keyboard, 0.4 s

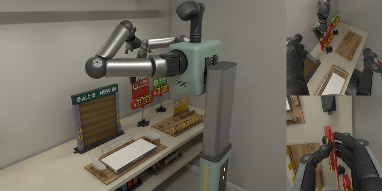R -81 522 1783, -27 96 -9, -69 -13 71, 0, tips 0 -9 144, 23 6 146, 0 6 146, -23 6 146. L -38 217 1488, 22 52 82, 95 6 -29, 126, tips 0 76 145, 23 -74 147, 0 -74 147, -23 -74 147. Base. Camera 898, -1 33 94, 100 2 0

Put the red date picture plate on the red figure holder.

R> f10 w1
